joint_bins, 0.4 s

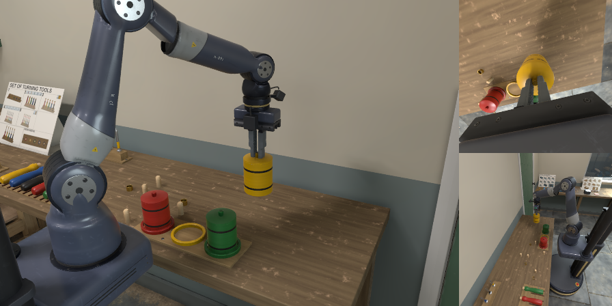R joints 31 29 83 0 67 -31, 449 -228 1040, 1 0 -100, 0 -100 0, 12. Torso joints 530. Base. Camera -388 -658 1432, 79 49 -38, 51 -86 -4

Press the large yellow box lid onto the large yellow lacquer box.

109 79 182 128 122 146 0 128 128 128 128
